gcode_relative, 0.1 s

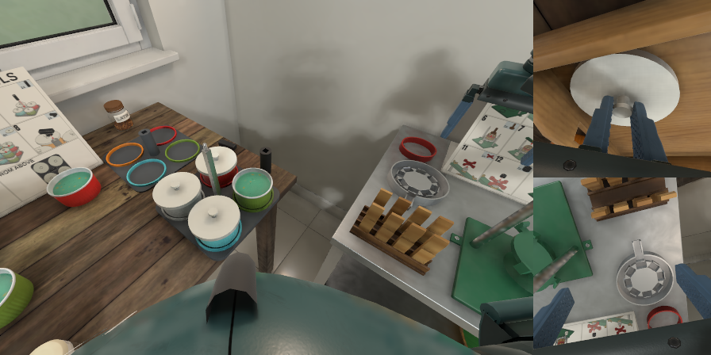R 369 -430 248, 0 0 -100, 70 71 0, 110. L 262 809 37, -12 41 -90, -96 -28 0, 20. Base. Camera 108 -9 492, 67 -7 -74, -11 -99 0

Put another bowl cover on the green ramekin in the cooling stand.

T2 G91 G1 X0.0 Y0.0 Z9.0 A0.0 B0.0 C0.0 S12.5
